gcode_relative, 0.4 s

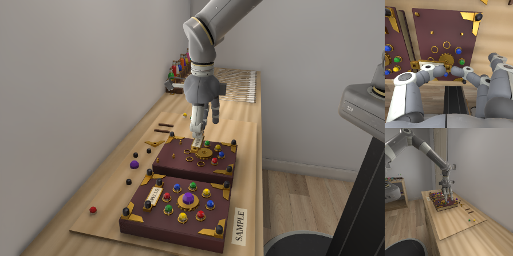R 508 -190 123, -1 0 -100, -45 -89 1, 10, tips 0 -19 159, 30 98 175, 0 14 160, -30 96 176. Base. Camera 707 467 502, -22 -85 -47, -97 24 3

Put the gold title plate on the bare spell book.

G91 G1 X39.2 Y-51.1 Z-28.5 A-0.1 B-0.1 C0.3 S0.0
M100 (index) 0.0 -4.0 1.0
